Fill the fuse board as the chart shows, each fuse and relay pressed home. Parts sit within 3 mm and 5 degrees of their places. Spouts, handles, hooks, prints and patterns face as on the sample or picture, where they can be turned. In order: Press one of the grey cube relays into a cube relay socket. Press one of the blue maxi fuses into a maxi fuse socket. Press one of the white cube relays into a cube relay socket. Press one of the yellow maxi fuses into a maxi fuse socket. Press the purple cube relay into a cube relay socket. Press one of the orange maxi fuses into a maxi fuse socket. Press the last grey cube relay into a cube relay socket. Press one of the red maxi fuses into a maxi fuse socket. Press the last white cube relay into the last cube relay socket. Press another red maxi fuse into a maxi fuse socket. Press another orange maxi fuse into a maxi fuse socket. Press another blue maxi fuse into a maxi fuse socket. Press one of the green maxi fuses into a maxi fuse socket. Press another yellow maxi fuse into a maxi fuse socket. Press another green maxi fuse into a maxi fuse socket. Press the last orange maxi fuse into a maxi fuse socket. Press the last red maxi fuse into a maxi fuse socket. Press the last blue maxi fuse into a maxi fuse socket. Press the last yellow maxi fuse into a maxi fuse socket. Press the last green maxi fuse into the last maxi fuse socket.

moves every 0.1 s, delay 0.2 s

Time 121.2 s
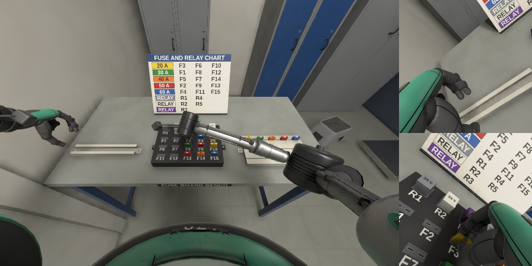C550 R487627353502600504498496600003t514539623i523556625m505556625r490543556l478541551e565581292 L388596328501600501499501400047t515485624i524422626m507422625r490460566l478461560e379569223 E500549

R501503500e501497502
R501500501
R500498501
hold
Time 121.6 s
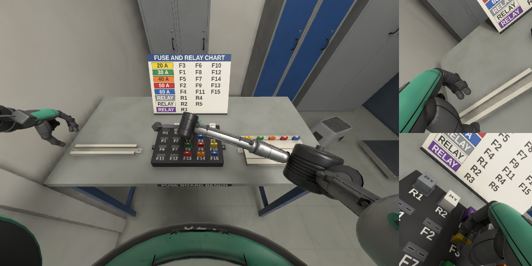C550 R487628352502600503498497600003t514538624i523556625m505556625r490543556l478542551e565581292 L388596328501600501499501400047t515485624i524422626m507422625r490460566l478461560e379569223 E500549

hold
Rt503523491i499489496m500489495
R500500500t501508498i500496499m500496499
R500499500t500499500i500501500m500501500
R500498500
R501492500t500499499i499502499m500502499
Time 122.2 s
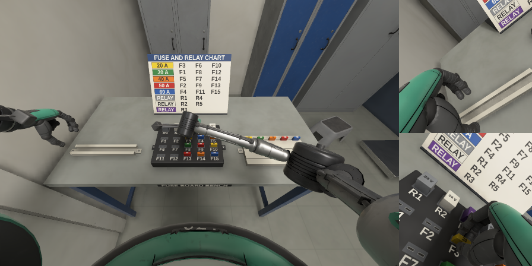C550 R487628352502600503498498600004t514537624i524556625m506556625r490543556l478542551e565580292 L388596328501600501499501400047t515485624i524422626m507422625r490460566l478461560e379569222 E500549

R505485499t500499500i499502500m500502500
R516482498t500495500i500505500m500505500r500499501l500499501
R528484496r500498504l500500503
R540490494l500499504
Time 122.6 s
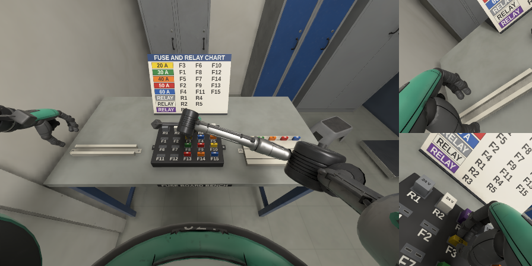C550 R488625352502600503498497600008t514535624i523559625m505559625r490543556l478542551e566580292 L388596328501600501499501400047t515485624i524422626m507422625r490460566l478461560e380569222 E500549

R548497493t501498500m501502500r500498504l501498506e544494485
R551500494i501501500r500499505e546492482
R551501493499501500500l500500502e544491479
R551501493r500501503l500500502e542489477
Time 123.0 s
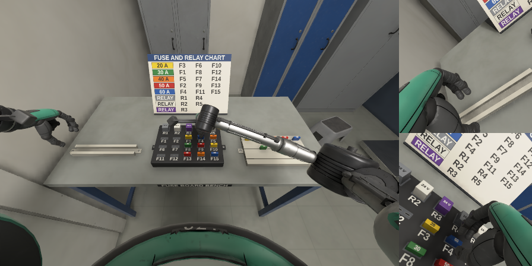C550 R504620349502600503498497600017t514531624i523563625m506563625r490541561l478541555e581578288 L388596328501600501499501400047t515485624i524422626m507422625r490460566l478461560e379569222 E500549

R551499494r500500502
R551501493
R551501493
R551502493500501500500
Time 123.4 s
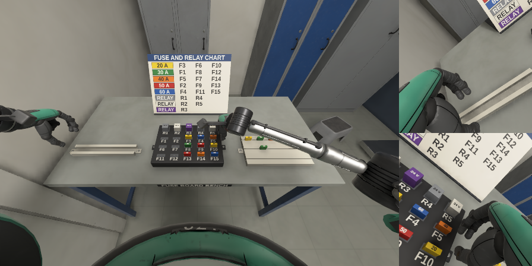C550 R526620346502600502499498600019t515530624i524564625m506564625r490540565l478540559e600573278 L388596328501600501499501400047t515485624i524422626m507422625r490460566l478461560e379569222 E500549

R550502493
R550503494499501500500
R549505494
R543509495
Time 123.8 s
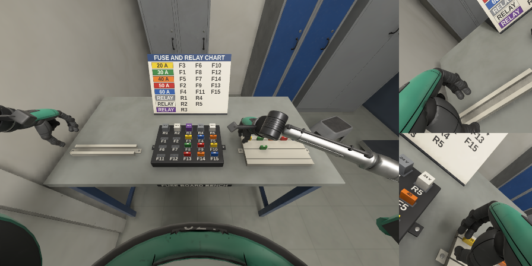C550 R548621343502600502500498600019t515530624i524564625m506564625r490540566l478540559e614564265 L388596328501600501499501400047t515485624i524422626m507422625r490460566l478461560e379569222 E500549

R535512496
R524510497
R515507498500501500500
R507504499
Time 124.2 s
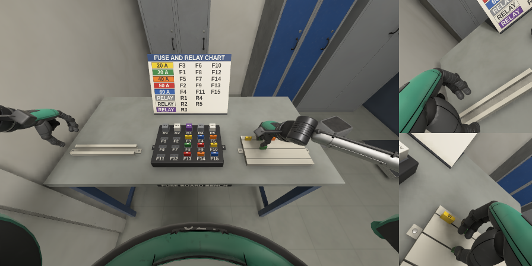C550 R566624341502600501500499600019t515530624i524564625m506564625r490540566l478540559e621555255 L388596328501600501499501400047t515485624i524422626m507422625r490460566l478461560e379569222 E500549

hold
R500500500
hold
R500500500
R500504500
R500508499499500501500
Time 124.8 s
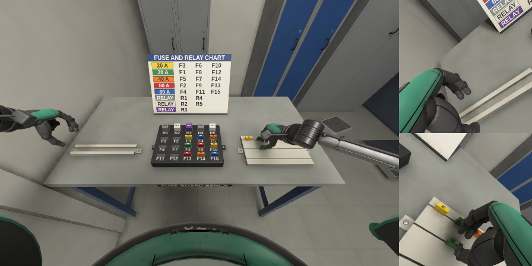C550 R571626340502600501501499600019t515530624i524564625m506564625r490540566l478540559e622554253 L388596328501600501499501400047t515485624i524422626m507422625r490460566l478461560e379569222 E500549

R500510499
R500510499t500502500i500499500m500498500
R500508500t500504500i500496500m500496500
R500505500m500496500e500499502
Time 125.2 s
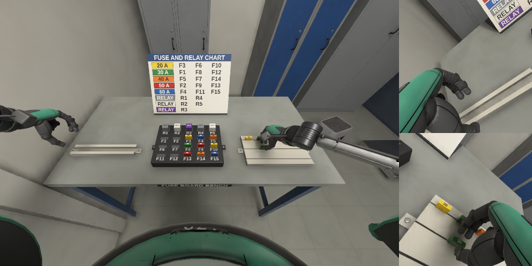C550 R571629340501600500501500600019t515530624i524564625m506564625r490540566l478540559e622555253 L388596328501600501499501400047t515485624i524422626m507422625r490460566l478461560e379569222 E500549

R500502500t500504500i500496500m500495500
R500501500t500504500i500496500m500495500
Ri500496500m500495500
R500499500t500504500i500496500m500498500
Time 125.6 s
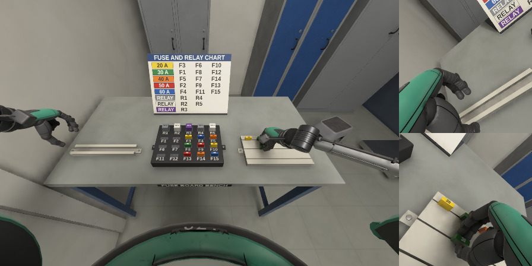C550 R571632340501600500501500600011t515534624i524560625m506559625r490540566l478540559e622555254 L388596328501600501499501400047t515485624i524422626m507422625r490460566l478461560e379569222 E500549

R500494500t500502500i499500500
R500488500t500507498i499498499m499497498r500501499l501500499
R500477500t501512496i499496498m499494497r500500497l501500497
R497469499t501513495i499495498
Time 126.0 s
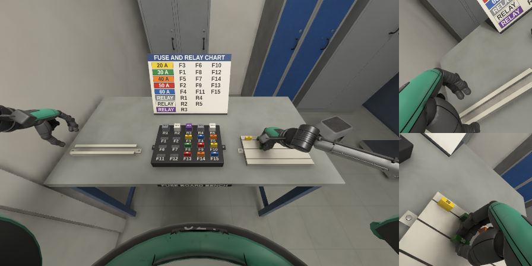C550 R571631340501600500501500600007t515535625i524557626m507557626r490540566l478540559e622555253 L388596328501600501499501400047t515485624i524422626m507422625r490460566l478461560e379569222 E500549

R483469498i499493498m500493497r500500497
R466475496r500500497l500500498
R453486495l500500498
R447495494t501512496i499494498r500500497l500500498
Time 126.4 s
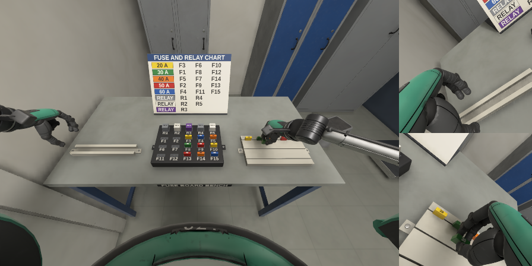C550 R568620340501600501501499600005t515537624i524557625m506556625r490540563l479540556e623552253 L388596328501600501499501400047t515485624i524422626m507422625r490460566l478461560e379569222 E500549

R445499494r500500497l500501498
R445500494e473527531
R445500493r499501498l500501498
R446500494501499499500
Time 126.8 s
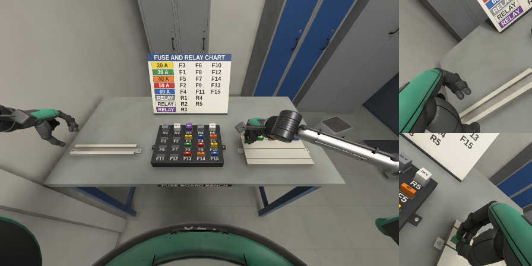C550 R546616337501600500501500600004t515537624i524557625m506556625r491540559l479540554e616563264 L388596328501600501499501400047t515485624i524422626m507422625r490460566l478461560e379569222 E500549

R446500494
R445499493r500501499l500501499
R445500493e455517527
R445500494e453513525
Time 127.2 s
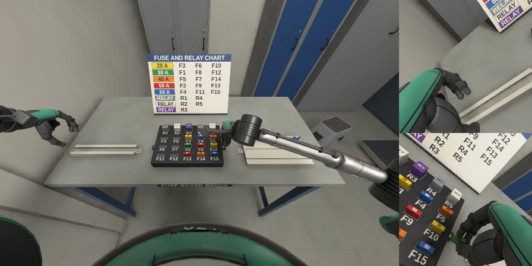C550 R522616335502600501501499600004t515537624i524557625m506556625r490541557l478541552e600574277 L388596328501600501499501400047t515485624i524422626m507422625r490460566l478461560e379569222 E500549

R446500494r500502499l500500499e451511520
R446499493e450508516
R446499493e449506514
R448501493e450504510
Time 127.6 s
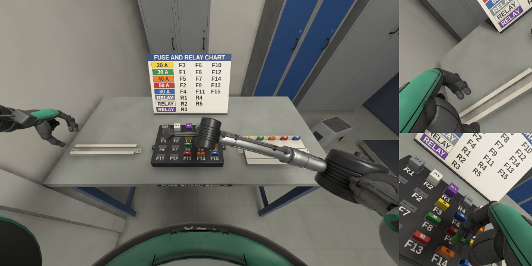C550 R498616332502600501501499600004t515537624i524557625m506556625r490542556l478542551e580580287 L388596327501600501499501400047t515485624i524422626m507422625r490460566l478461560e379569222 E500549

R458508495
R471514497
R486515498
R496511499
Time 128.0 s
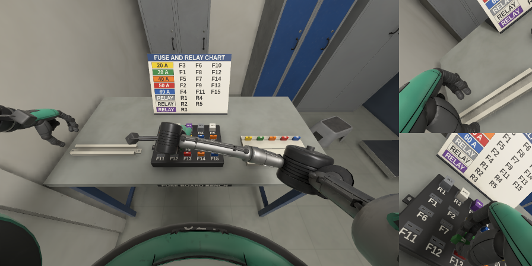C550 R477618330502600501501499600004t515537624i524557625m506556625r490543556l478542551e559582291 L388596328501600501499501400047t515485624i524422626m507422625r490460566l478461560e380569222 E500549

R500506500
hold
hold
hold
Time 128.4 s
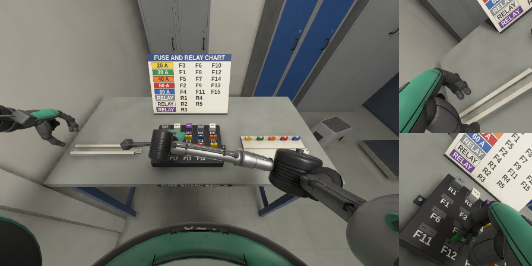C550 R473623329502600501501499600004t515537624i524557625m506556625r490543556l478542551e556584290 L388596328501600501499501400047t515485624i524422626m507422625r490460566l478461560e379569222 E500549

R500501500500498501500
R500502500500497502500
R500503500499498501500
R501503500
R501503501
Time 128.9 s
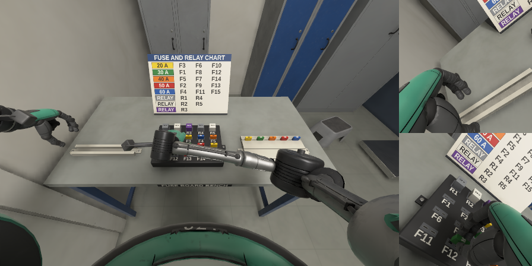C550 R473623329501600502498498600004t515537624i524557625m506556625r490543556l478542551e557584290 L388596328501600501499501400047t515485624i524422626m507422625r490460566l478461560e380569222 E500549

R501504501
R500506500
R500507500
hold
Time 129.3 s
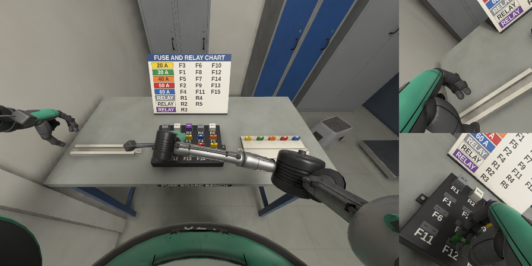C550 R473625330501600501498499600004t515537624i524556625m506556625r490543556l478542551e557585290 L388596328501600501499501400047t515485624i524422626m507422625r490460566l478461560e380569222 E500549

hold
hold
R500506499t502520493i498491497m499490496r500500501l501500501
R501510499t503529487i497486494m499486493
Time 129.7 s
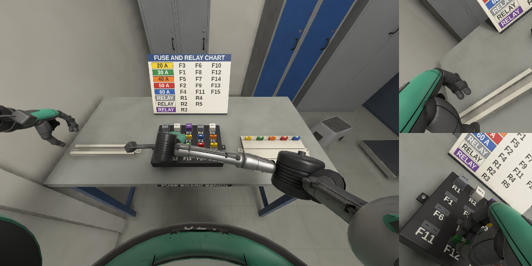C550 R473626330500600501498499600004t515537624i524556625m506556625r490543556l478542551e557585289 L388596328501600501499501400047t515485624i524422626m507422625r490460566l478461560e379569223 E500549

R501512499t504530486
R501514499i497486494r500500499
R501512500m497486493l500500499
hold
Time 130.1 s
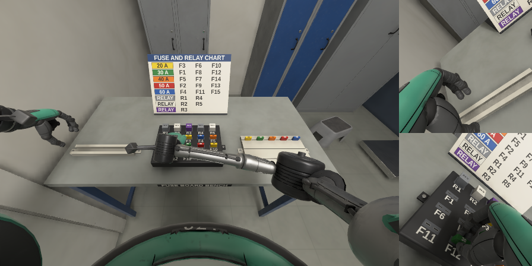C550 R473628330500600501498499600003t515538624i523556625m508555625r490543557l478542552e557585289 L388596328501600501499501400047t515485624i524422626m507422625r490460566l478461560e379569223 E500549

R501507500
R501502500499500499500
R501500500e500497503
R500498500
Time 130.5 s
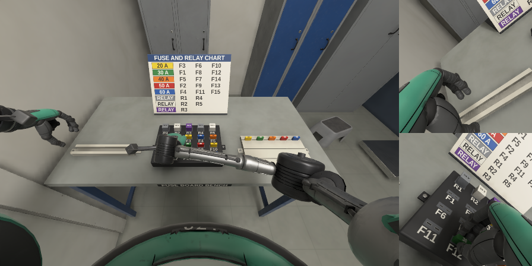C550 R473628330500600501498499600003t514538624i523556625m504555625r490543556l478542551e558586289 L388596328501600501499501400047t515485624i524422626m507422625r490460566l478461560e379569223 E500549

hold
R500498500
hold
hold
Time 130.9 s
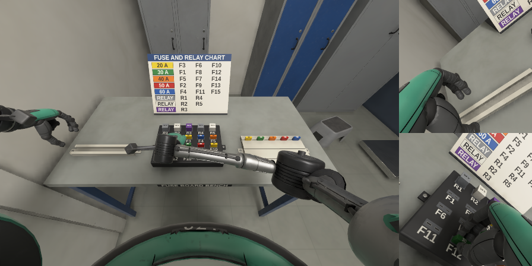C550 R473627329500600501498499600003t514538624i523556625m504555625r490543556l478542551e558585289 L388596328501600501499501400047t515485624i524422626m507422625r490460566l478461560e379569222 E500549

Rt502516494i499493497m501492496
R501499500t500501500i500500501m500499500
Rt500499500i500501500m500501500
R501497500t500499500i500502500m499502500
R502491501t500499499i500502499m499502499
R506484501t500498500i500503500m499503500
R518483503t500495500i500505500m501505500r500499504l500499503
R531486506t501495500m502505500
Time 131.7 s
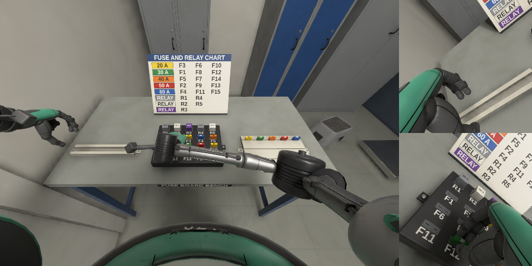C550 R473626330500600501498499600009t514534624i523558625m504558625r490543556l478542551e558584290 L388596328501600501499501400047t515485624i524422626m507422625r490460566l478461560e379569222 E500549

R543492509t501497500i501503500r500498507l501498506
R550497511m502502500l500499503e546492493
R553500511r500500504e548489490
R554500511500501500500r500500502l500500502e547489486
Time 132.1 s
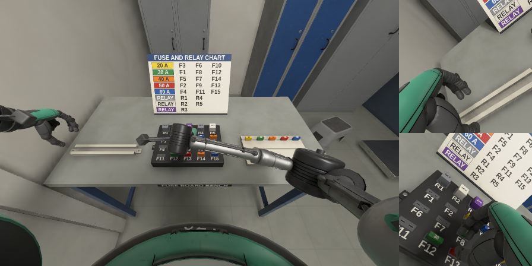C550 R485620332500600501498499600018t515530624i523563625m505563625r490541560l478540554e569583289 L388596328501600501499501400047t515485624i524422626m507422625r490460566l478461560e380569222 E500549

R554501511r500500502e545488482
R553500511e542485481
R553499511r500500502l500500502e539482480
R553500511500501499500e537481478
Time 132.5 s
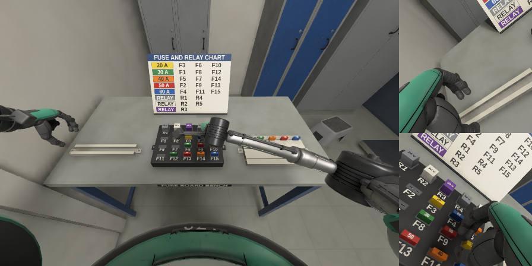C550 R508620337500600501498499600019t515530624i524563625m506564625r490541564l478540557e590578283 L388596327501600501499501400047t515485624i524422626m507422625r490460566l478461560e379569222 E500549

R554501512
R553501511l501499501
R553501511
R553501511
